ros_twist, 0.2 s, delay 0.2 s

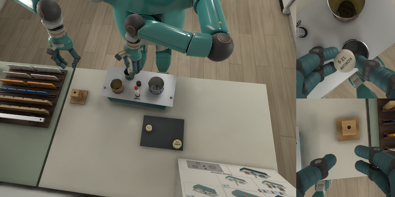R 391 -299 217, 30 -6 -95, -3 -100 5, 24, tips 0 -21 146, 12 20 147, -12 20 147. L 351 -41 159, 19 -16 -97, -70 -72 -2, 20, tips 0 20 145, 12 -18 146, -12 -18 147. Base. Camera 776 124 870, -38 -8 -92, -13 99 -4

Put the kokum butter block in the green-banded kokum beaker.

right_twist: {linear: {x: 0.000, y: 0.000, z: 0.000}, angular: {x: 0.00, y: 0.00, z: 0.00}}
right_gripper: {position: 0.024}
right_thumb: {thumb_x: 0.000, thumb_y: 0.000, thumb_z: 0.000}
right_index: {index_x: 0.000, index_y: 0.000, index_z: 0.000}
right_middle: {middle_x: 0.000, middle_y: 0.000, middle_z: 0.000}
left_twist: {linear: {x: -0.003, y: -0.004, z: -0.004}, angular: {x: 0.00, y: 0.00, z: 0.00}}
left_gripper: {position: 0.006}
left_thumb: {thumb_x: 0.000, thumb_y: 0.000, thumb_z: 0.000}
left_index: {index_x: 0.000, index_y: 0.000, index_z: 0.000}
left_middle: {middle_x: 0.000, middle_y: 0.000, middle_z: 0.000}
cmd_vel: {linear: {x: 0.000, y: 0.000}, angular: {z: 0.00}}
